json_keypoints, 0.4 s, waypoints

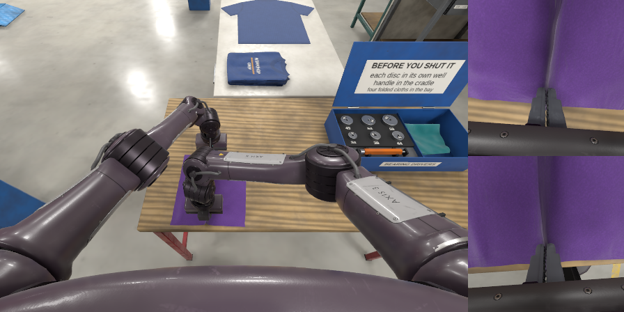R 369 90 28, 0 0 -100, 0 -100 0, 2. L 608 82 26, 0 0 -100, 0 100 0, 2. Base. Head 0 56. Camera 130 1 748, 55 0 -83, 0 -100 0
{"right": {"points": [369.0, 90.0, 148.1, 368.8, 101.3, 28.1, 368.8, 79.4, 28.0]}, "left": {"points": [607.5, 81.8, 146.3, 607.6, 92.6, 26.3, 607.6, 70.6, 26.3]}, "base": [0.0, 0.0, 0.000], "head": [-0.001, 0.979]}

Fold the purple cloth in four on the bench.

{"right": {"points": [364.4, 95.1, 200.1, 364.2, 107.0, 80.1, 364.2, 83.7, 80.1]}, "left": {"points": [600.9, 94.4, 198.8, 600.8, 106.2, 78.8, 600.7, 82.2, 78.8]}, "base": [-0.2, 0.0, 0.000]}
